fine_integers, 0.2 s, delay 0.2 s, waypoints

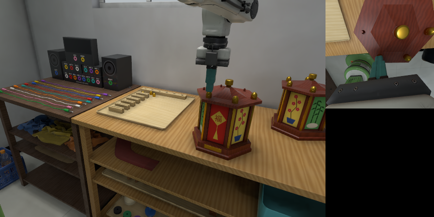R 487 -385 229, 1 -1 -100, 12 -99 1, 0. Base. Camera -140 -537 415, 82 42 -39, 46 -89 3
48680,-38538,22909,31282,1812,110,0,0,0,0

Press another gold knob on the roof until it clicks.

49144,-37863,25844,31301,1866,-24,3600,51,-59,11
